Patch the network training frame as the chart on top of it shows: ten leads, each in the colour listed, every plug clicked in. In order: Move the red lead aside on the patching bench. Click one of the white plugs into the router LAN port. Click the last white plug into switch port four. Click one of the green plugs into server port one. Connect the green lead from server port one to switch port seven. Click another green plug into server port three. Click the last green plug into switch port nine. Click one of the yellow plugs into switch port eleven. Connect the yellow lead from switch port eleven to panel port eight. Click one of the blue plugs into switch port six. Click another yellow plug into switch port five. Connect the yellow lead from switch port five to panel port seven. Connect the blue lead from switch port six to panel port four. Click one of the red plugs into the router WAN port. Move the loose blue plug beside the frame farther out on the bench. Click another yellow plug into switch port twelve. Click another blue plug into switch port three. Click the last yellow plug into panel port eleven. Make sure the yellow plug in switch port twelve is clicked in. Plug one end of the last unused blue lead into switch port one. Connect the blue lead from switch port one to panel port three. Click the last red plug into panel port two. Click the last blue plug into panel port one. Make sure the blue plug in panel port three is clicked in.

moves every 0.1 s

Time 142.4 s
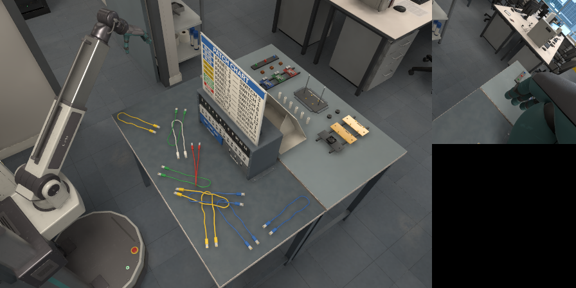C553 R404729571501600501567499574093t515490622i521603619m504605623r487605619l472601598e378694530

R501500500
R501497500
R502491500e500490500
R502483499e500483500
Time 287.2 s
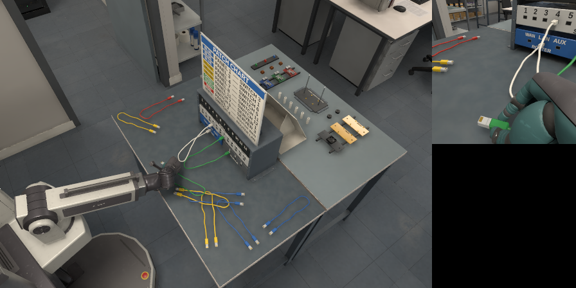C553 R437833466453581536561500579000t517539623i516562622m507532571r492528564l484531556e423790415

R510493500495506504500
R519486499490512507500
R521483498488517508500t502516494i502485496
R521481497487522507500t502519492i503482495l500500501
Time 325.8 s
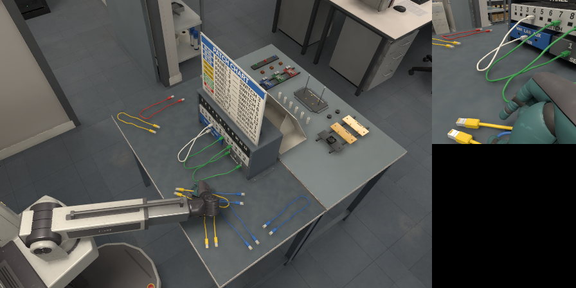C553 R471833429442579518530500595010t515527622i515568623m507537586r492531578l482532570e471792388

R485510515499495495500
R482512518498494494500
R484512517498494493500
R488516513499495495500
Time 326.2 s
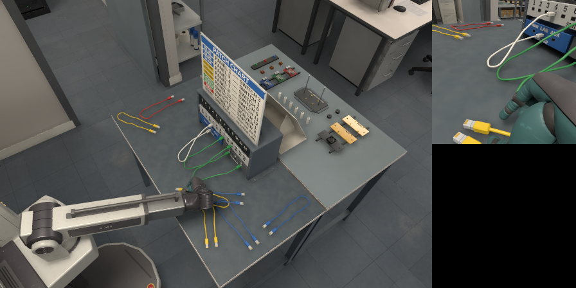C553 R465838435447584512523500597010t515527622i515568623m507537586r492531578l482532570e464793396

R493519507499497497500
R497513504
R498504502
R494500502
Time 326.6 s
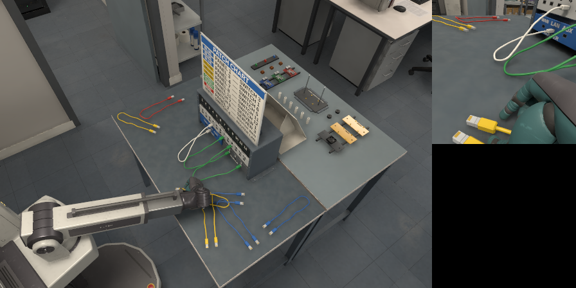C553 R462844438450586509519500598010t515527622i515568623m507537586r492531578l482532570e462797398

R489500502
R491501502
R497502501
R500502500
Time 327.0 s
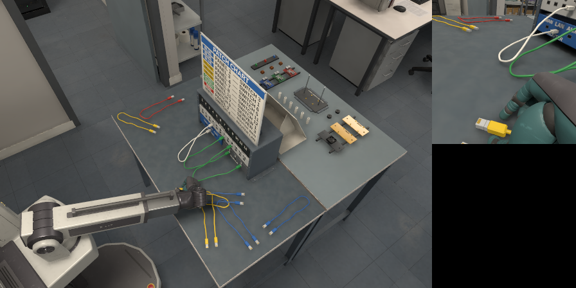C553 R458844438450586509519500598010t515527622i515568623m507537586r492531578l482532570e458797398

hold
Rt499500500
R500501501
hold
hold
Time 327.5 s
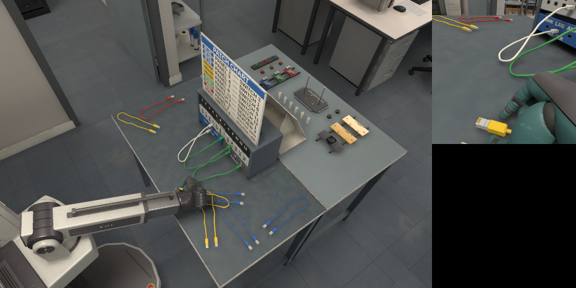C553 R458844438450586509519501598010t516528622i515568623m507537586r492531578l482532570e458797398

Rt499501500i500502500
Rt500504500i500499500
Ri500499500
Rt500505500i500499500
Rt499505500i500499500
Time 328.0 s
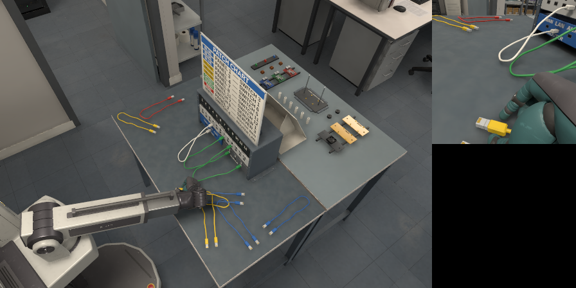C553 R458844438450586509519501598008t516530622i515568623m507537586r492531578l482532570e458797398

Rt499505500i500499500
Rt499506499
Rt499506499i500499500
Rt499506499i500499500
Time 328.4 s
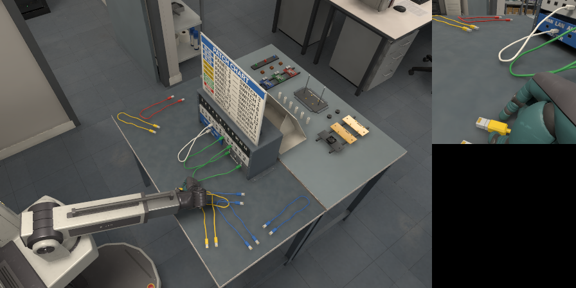C553 R458844438450586509519501598004t516533622i515567623m507537586r492531578l482532570e458797398

Ri500499500
Rt499504500i500498500
Rt499504500
Rt498505500i500498500
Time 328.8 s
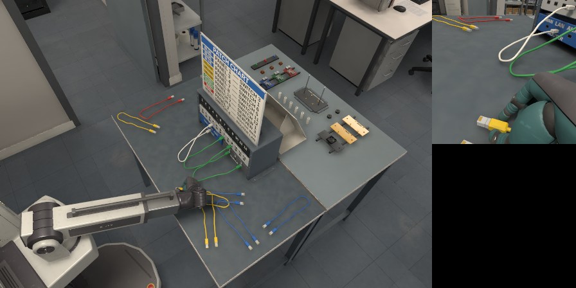C553 R458844438450586509519501598001t516535623i515565623m507537586r492531578l482532570e458797398

Rt498506499i500496499
Rt499507499i501495499
Rt499504498i500502500
Rt500515493i501491498m500499498r500500498l501500499
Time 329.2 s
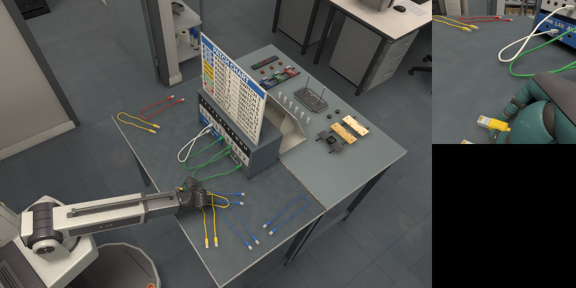C553 R458844438450586509519501598000t516536623i516563622m507537586r492531578l482532570e458797398

Rt502526487i504479493m500498496r500499496l501499496
Rt502525487i505473491m500498496l502499496
Rt500515494i502482495m500498496r500499496l502499496
Rt500511496i501486497m500498496r500499496l502500496
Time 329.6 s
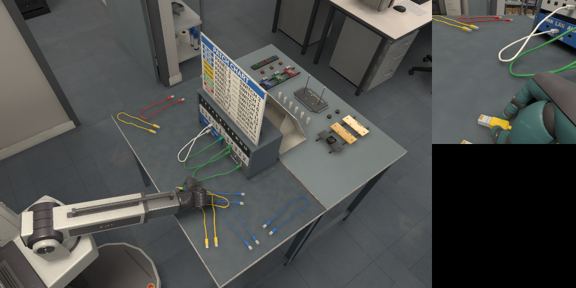C553 R458844438450586509519500598000t516540621i515563622m507535583r492530575l483531566e458797398

Rm500498496r500499496l501499496
Rm500499496r500499496l501499496
Rt501516493i503483495m500499496r500499496l500499496
R501500500t502520491i504479494m500499496r500499496
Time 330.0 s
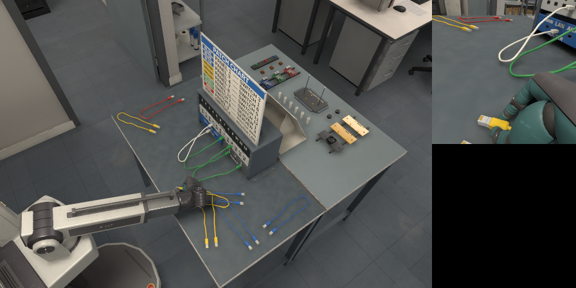C553 R458844438450586509519500598000t516539622i516563622m506534579r492529570l484530561e458797398

R501496500t502523489i504476492m500499496r500499496l500500498
R500490500t501514494i501485496m500499496r500499496l500501498
R500483501t501513495i500488497m500499496r500500496
R501478501m500499496l500501499
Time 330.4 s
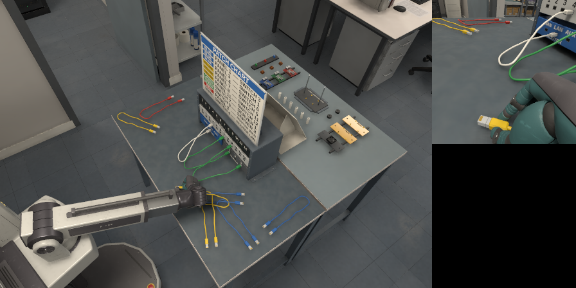C553 R458840438450586509519500598000t516539622i516562622m507532574r492528566l483531557e458794398

R501480500m500500496
R500485500r500501498
R500492501
R501498501
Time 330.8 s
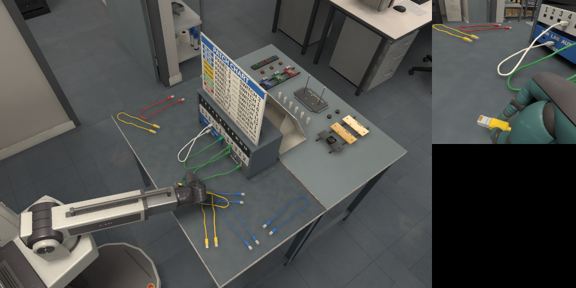C553 R458833438450586509519500598000t516538622i516562622m507532570r492529564l483531557e458788398

hold
hold
hold
hold
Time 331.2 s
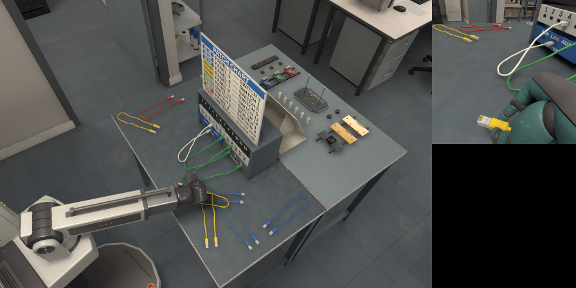C553 R458833438450586509519500598000t516538622i516562622m507533570r492529564l483531557e458788398

hold
R507487496501503502500
R513473491502507504500
R518464487502509506500
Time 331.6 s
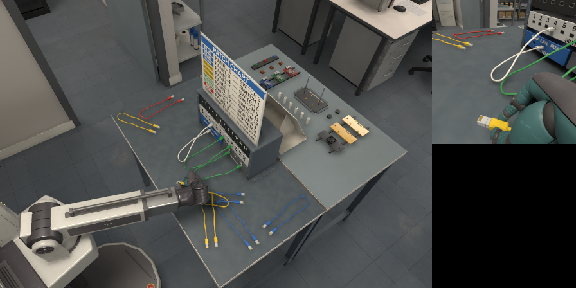C553 R462825436447584514526499597000t516538622i516562622m507533570r492529564l483531557e460784395

R520459485502511508500t503517493i502485496
R522457484502511508500t504520491i503482495
R523458484503510507500t504523489i504479493
R526460484503510507500t503526487i504476492
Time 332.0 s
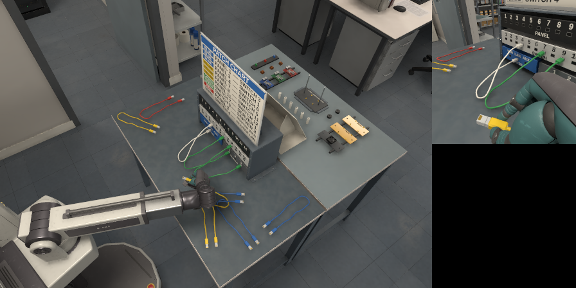C553 R470808430442578525539499592000t517538622i517561622m507532570r492529564l483531557e466772386

R529462483503509506500t504528485i504473489
R531462484503508505500t504529484i502471488
R531463484503508505500
R531464484503508505500t506529484
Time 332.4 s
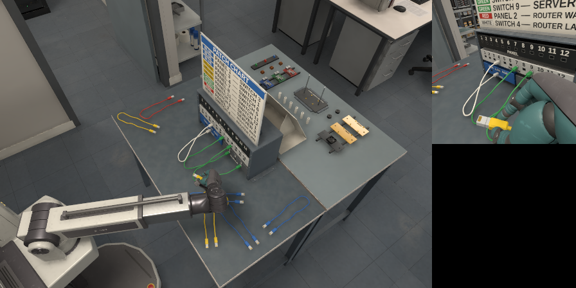C553 R483791423440572536551499586000t516539622i517561622m507532570r492529564l483531557e476760377

R531464484503507505500
R531463484503507505500
R531463484503508505500
R529462486503508505500
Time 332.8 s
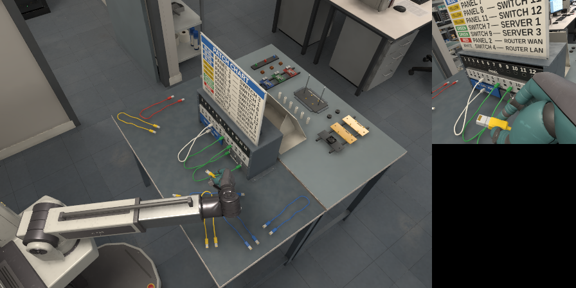C553 R498772415440565547561500579000t516539622i517561622m507532570r492529564l483531557e487748368

R527461487503507504500
R522458490504507504500
R517455492504507504500
R514453495504506504500
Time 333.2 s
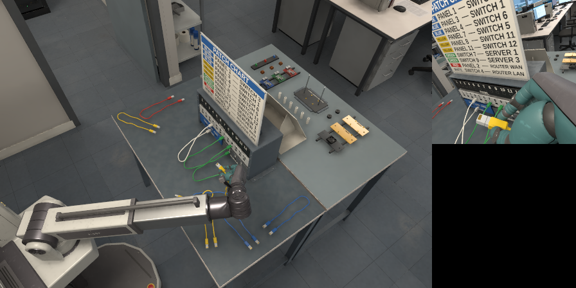C553 R507753410441558556569500572000t517539622i517561622m507532570r492529564l483531557e494735362

R513452496505506504500
R512452496505506504500
R512452496504506504500t506528485i504471488
R512452497504506503500
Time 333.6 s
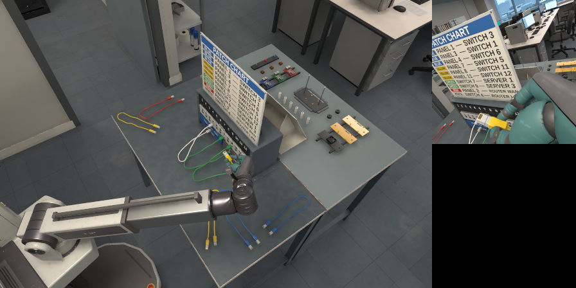C553 R512734409443552564575500567000t517539622i517561622m507532570r492529564l483531557e497719358

R512451497505506503500
R512452497505506504500
R511453497504506504500t501529485i505473489
R510458497504506504500
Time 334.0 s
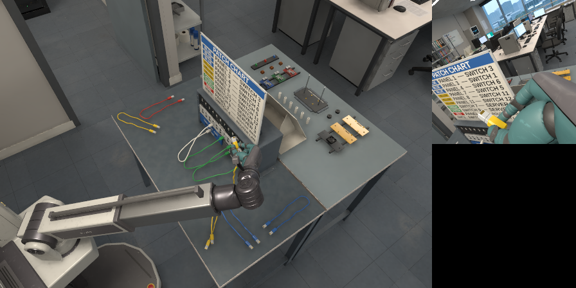C553 R517712407447545572580500560000t521539622i516561622m507532570r492529564l483531557e500703355

R508466498504505503500
R505481500
hold
hold
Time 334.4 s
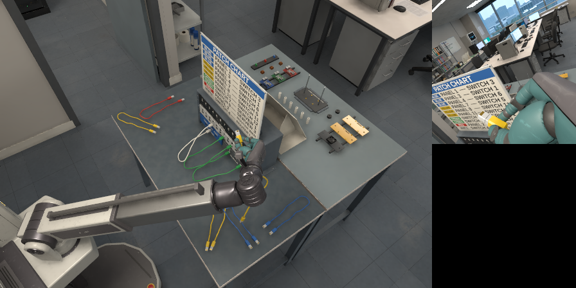C553 R520702406449541576583500556000t520539622i516561622m507532570r492529564l483531557e501696353

hold
R500500501t500527485i505471488
hold
R500500502
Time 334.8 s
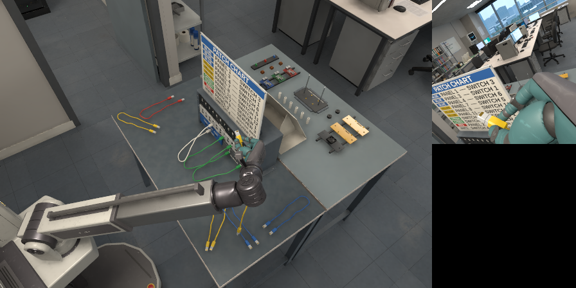C553 R520703406449541576583500556000t519539622i517561622m507532570r492529564l483531557e501697353

hold
R500500502
hold
hold
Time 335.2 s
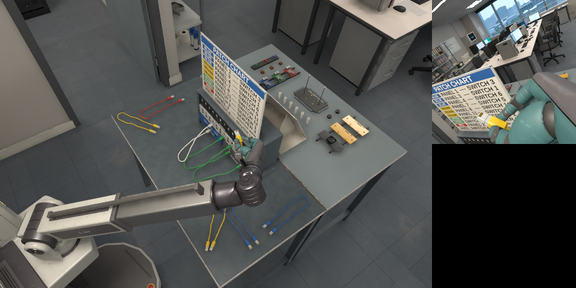C553 R519703406449541576583500556000t519539622i517561622m507532570r492529564l483531557e500697354

hold
hold
hold
hold
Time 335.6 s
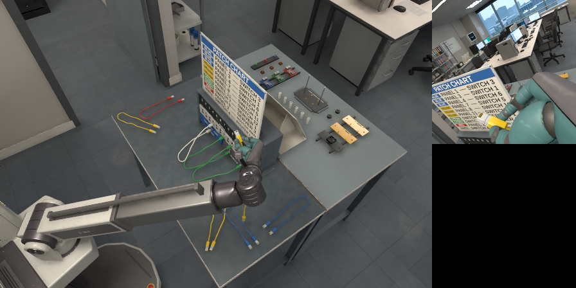C553 R519703406449541576583500556000t518539622i517561622m507532570r492529564l483531557e500697354

hold
hold
hold
hold
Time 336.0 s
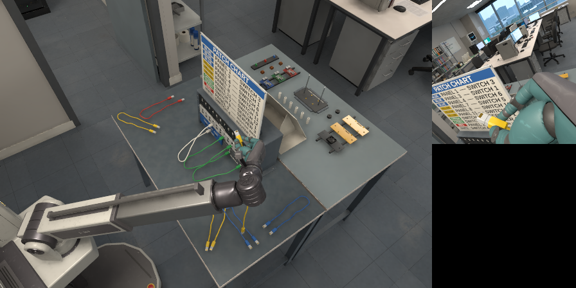C553 R519703406449541576583500556000t518539622i517561622m507532570r492529564l483531557e500697354

hold
Rt501527486
hold
hold
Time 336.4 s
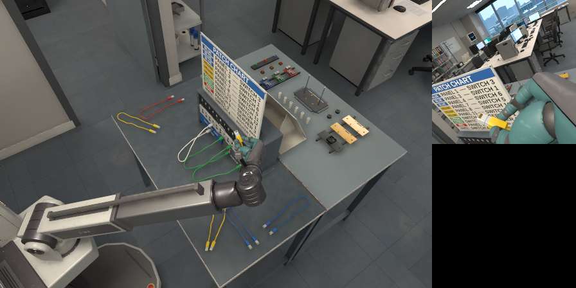C553 R519703406449541576583500556000t517539622i517561622m507532570r492529564l483531557e500697354

hold
hold
hold
hold
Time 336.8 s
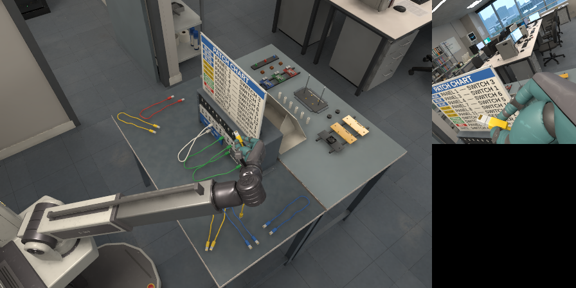C553 R519703406449541576583500556000t517539622i517561622m507532570r492529564l483531557e500697354

hold
hold
hold
hold
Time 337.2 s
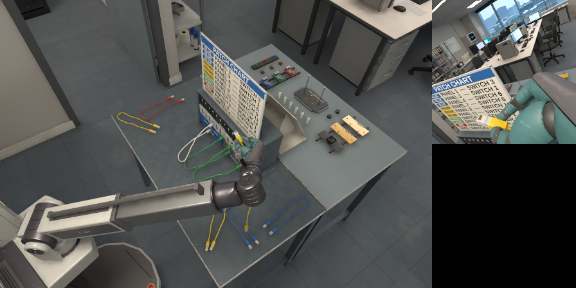C553 R519703406449541576583500556000t516539622i517561622m507532570r492529564l483531557e500697354

hold
hold
hold
Rt504527486
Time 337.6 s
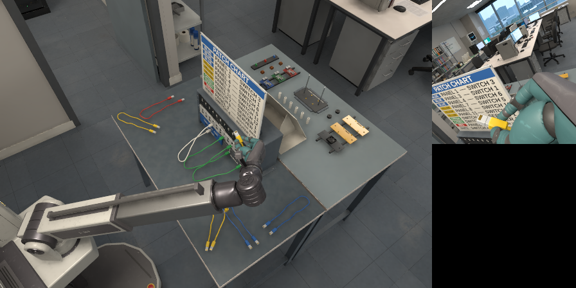C553 R519703406449541576583500556000t516539622i517561622m507532570r492529564l483531557e500697354

hold
hold
hold
hold
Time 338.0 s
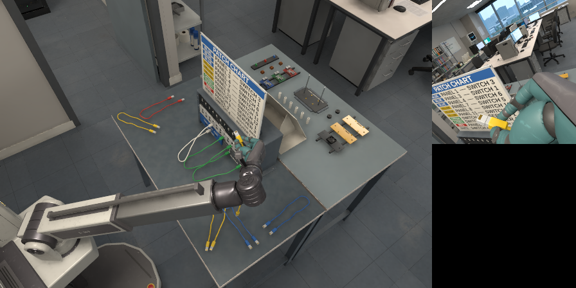C553 R519703406449541576583500556000t517539622i517561622m507532570r492529564l483531557e500697354

hold
hold
hold
hold
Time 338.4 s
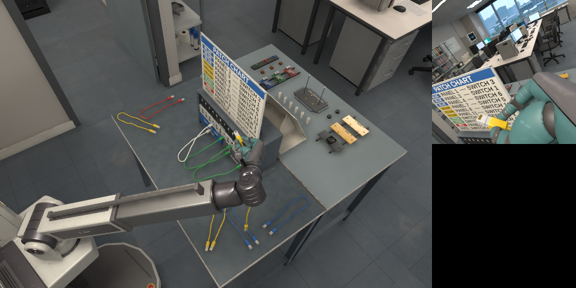C553 R519703406449541576583500556000t517539622i517561622m507532570r492529564l483531557e500697354

hold
hold
hold
Rt505527487i505470488
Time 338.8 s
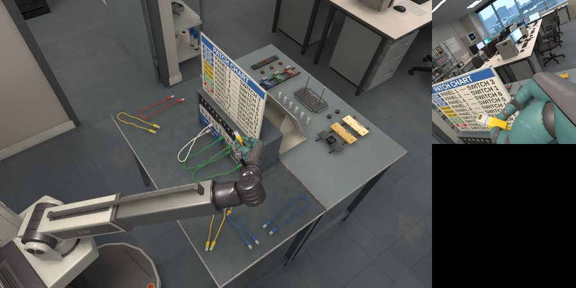C553 R519703406449541576583500556000t517539622i517561622m507532570r492529564l483531557e500697354

hold
hold
hold
Rt502528485i505472488
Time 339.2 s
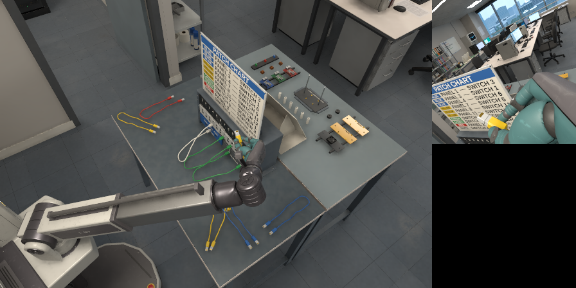C553 R519703406449541576583500556000t519538623i516560622m507532570r492529564l483531557e500697354

hold
hold
hold
hold
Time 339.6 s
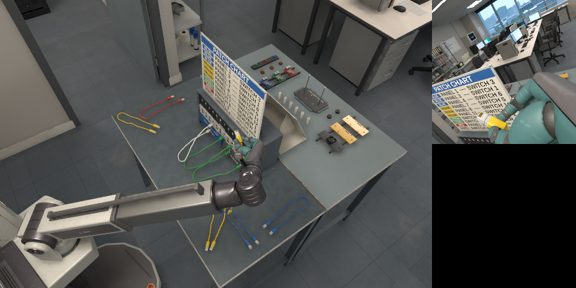C553 R519703406449541576583500556000t519538622i517561622m507532570r492529564l483531557e500697354

hold
R485499510499500500500
R468498519
R457497526498499499500
